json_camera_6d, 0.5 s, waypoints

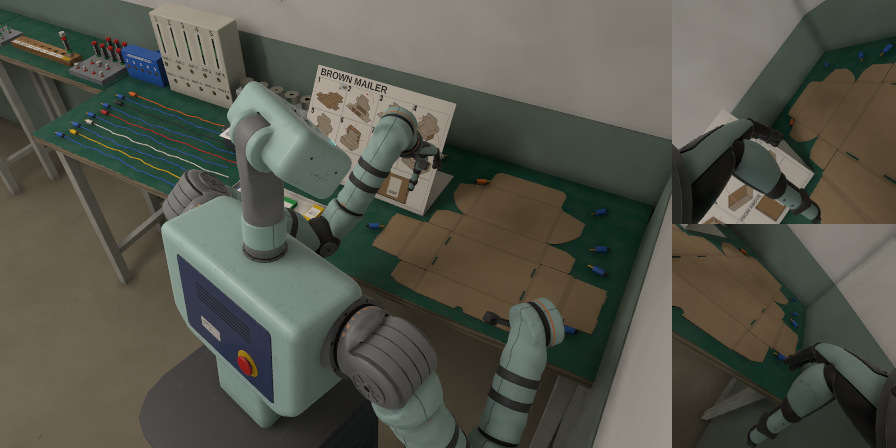R 391 233 1085, 5 72 70, 70 -52 49, 81, tips 13 -10 103, 18 89 104, 3 90 105. L 206 -110 1296, 5 72 70, -70 52 -49, 81, tips 13 10 103, 18 -89 104, 3 -90 105. Base. Camera 1037, -5 -72 -70
{"right": {"position": [0.391, 0.233, 1.085], "rotation": [-0.717, -0.460, 0.524, 0.696, -0.524, 0.492], "gripper": 0.081, "thumb": [0.013, -0.010, 0.103], "index": [0.018, 0.089, 0.104], "middle": [0.003, 0.090, 0.105]}, "left": {"position": [0.206, -0.110, 1.296], "rotation": [0.716, 0.461, -0.524, -0.696, 0.523, -0.491], "gripper": 0.081, "thumb": [0.013, 0.010, 0.103], "index": [0.018, -0.089, 0.104], "middle": [0.003, -0.090, 0.105]}, "base": [0.000, 0.000, 0.000]}

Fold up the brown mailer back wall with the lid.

{"right": {"position": [0.403, 0.226, 1.094], "rotation": [-0.748, -0.412, 0.521, 0.658, -0.563, 0.499], "gripper": 0.067, "thumb": [0.013, 0.001, 0.104], "index": [0.018, 0.078, 0.105], "middle": [0.003, 0.077, 0.105]}, "left": {"position": [0.224, -0.110, 1.321], "rotation": [0.749, 0.445, -0.491, -0.657, 0.594, -0.464], "gripper": 0.067, "thumb": [0.013, -0.002, 0.104], "index": [0.018, -0.078, 0.105], "middle": [0.003, -0.077, 0.105]}, "base": [0.000, 0.000, 0.000]}
